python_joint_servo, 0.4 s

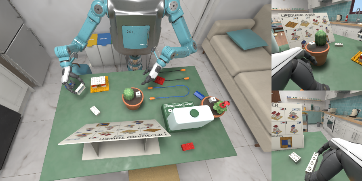R joints 22 39 8 108 47 -73 48, 549 -362 112, 29 54 -79, 88 -47 1, 39, tips 15 10 124, 15 83 125, 6 45 62. L joints 43 34 -42 118 48 -64 60, 476 41 97, -11 -61 -79, -98 18 0, 46, tips 15 -5 124, 15 -89 125, 6 -43 74. Torso joints 317. Base. Camera 970 -33 756, -52 3 -85, 3 100 1
right.servo_j([0.381, 0.683, 0.142, 1.880, 0.815, -1.268, 0.833])
right.gripper.move(0.039)
right.move_thumb(0.015, 0.010, 0.124)
right.move_index(0.015, 0.083, 0.125)
right.move_middle(0.006, 0.045, 0.062)
left.servo_j([0.751, 0.593, -0.741, 2.052, 0.835, -1.125, 1.041])
left.gripper.move(0.046)
left.move_thumb(0.015, -0.005, 0.124)
left.move_index(0.015, -0.089, 0.125)
left.move_middle(0.006, -0.043, 0.074)
torso.move(0.317)
base.move(0.000, 0.000, 0.000)

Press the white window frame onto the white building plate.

right.servo_j([0.288, 0.735, 0.190, 1.950, 1.103, -1.289, 0.598])
right.gripper.move(0.024)
right.move_thumb(0.015, 0.022, 0.124)
right.move_index(0.015, 0.072, 0.124)
left.servo_j([0.752, 0.593, -0.741, 2.052, 0.834, -1.126, 1.042])
left.move_middle(0.006, -0.044, 0.074)
